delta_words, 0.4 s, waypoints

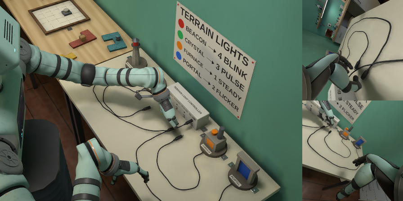R -64 983 597, 0 100 0, 99 0 17, 81, tips 13 -10 103, 18 89 104, 3 90 105. L 84 1066 898, 25 96 12, -45 0 90, 12, tips 14 -22 91, 14 -57 92, 5 -37 62. Base. Camera 1110, 0 72 69, 100 0 0

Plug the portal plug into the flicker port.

R right 0 L left 3 down 8 away 4 tipaway 0 close 1t500500500i500500500m500500499 B500500500
